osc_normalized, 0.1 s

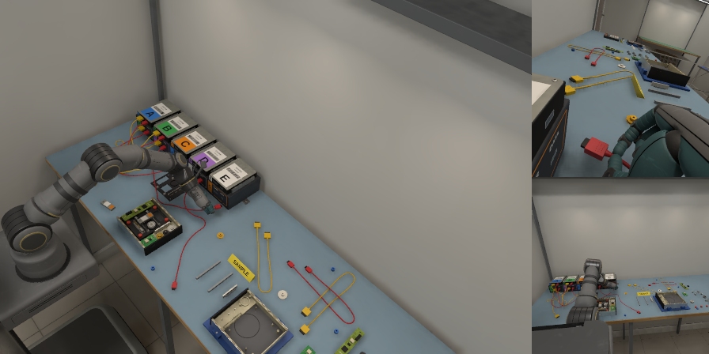R 593 -136 25, 43 -23 -88, -40 -92 5, 0, tips 15 30 90, 16 42 92, 6 37 54. Base. Camera -29 -872 1203, 54 44 -72, 71 -70 10

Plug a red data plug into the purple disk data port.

[0.000, 0.000, 0.000, 0.000, 0.000, 0.000, 0.99, 0.000, 0.000, 0.000, 0.000, 0.000, 0.000, 0.000, 0.000, 0.007, 0.000, 0.000, 0.000]
